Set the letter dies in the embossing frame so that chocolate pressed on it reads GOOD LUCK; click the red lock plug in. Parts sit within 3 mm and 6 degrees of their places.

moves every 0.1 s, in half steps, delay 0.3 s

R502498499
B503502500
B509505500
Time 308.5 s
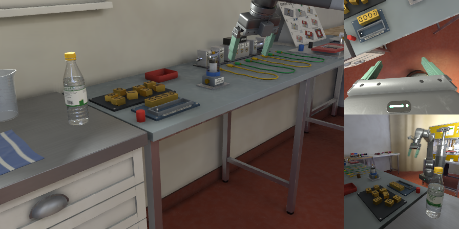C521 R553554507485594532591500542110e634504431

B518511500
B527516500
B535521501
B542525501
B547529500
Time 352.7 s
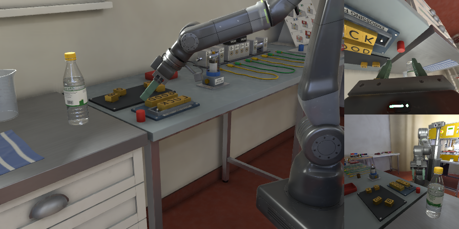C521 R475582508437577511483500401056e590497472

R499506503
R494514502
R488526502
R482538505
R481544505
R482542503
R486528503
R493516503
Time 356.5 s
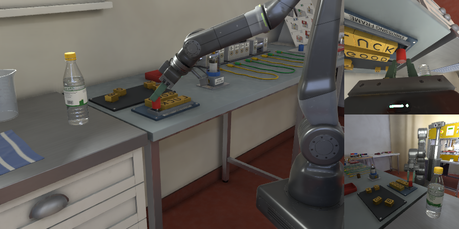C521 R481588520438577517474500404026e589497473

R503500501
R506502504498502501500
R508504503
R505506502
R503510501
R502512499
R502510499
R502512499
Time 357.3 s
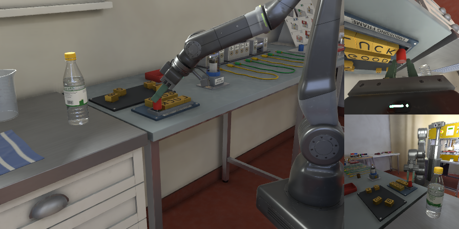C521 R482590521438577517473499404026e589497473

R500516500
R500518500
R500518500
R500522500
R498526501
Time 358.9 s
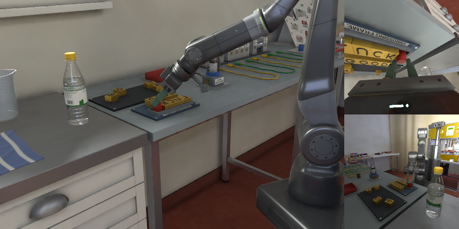C521 R482593521438576517473500404026e586497474

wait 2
R504496499500500500514
R504498499
hold
R504500499
hold
R502496499
R508486499
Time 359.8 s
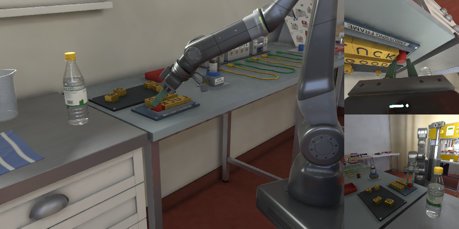C521 R482593521438577517473500404026e586497474

R518474497499500498530
R538454492
R554438486499500496500
R562426483498500494500
R556424485498500494500
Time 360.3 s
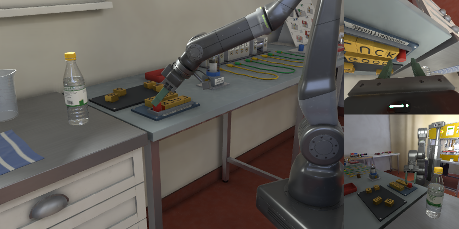C521 R484590520439577517473500404062e590497473

R541438491
R526456495
R510476498499500498500
hold
hold
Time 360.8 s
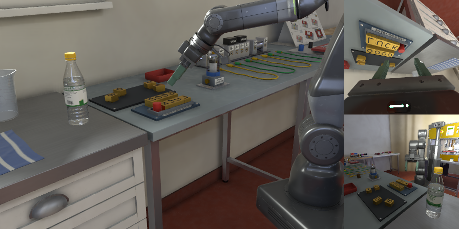C521 R498572516441579516473499404070e611497467

hold
hold
hold
hold
R500500500
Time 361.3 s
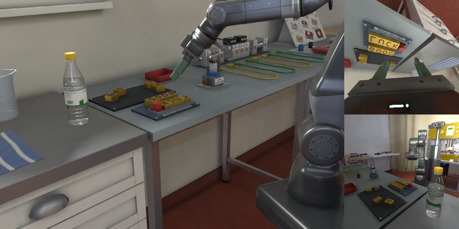C521 R499569516442580516473499404070e613498466

hold
R500500500
hold
R500500500
hold
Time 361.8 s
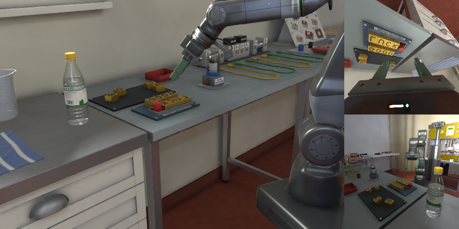C521 R499569516442580516473499404070e613498466

done
